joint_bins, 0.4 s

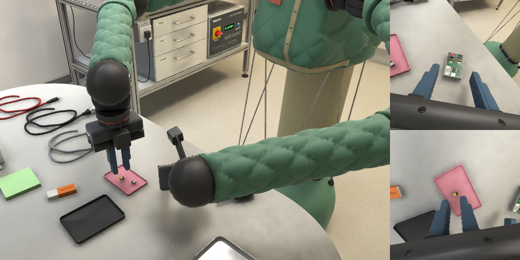R joints 87 2 -92 61 88 -87 -24, 911 190 50, 0 0 -100, -99 12 0, 18. L joints 79 51 -89 81 139 -84 83, 804 281 40, -40 -71 -57, -87 49 0, 52. Torso joints 576. Camera 1181 795 577, -52 -65 -56, -78 62 1

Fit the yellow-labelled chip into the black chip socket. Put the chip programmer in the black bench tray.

128 128 128 128 128 128 128 41 128 128 128 129 128 128 129 121 128
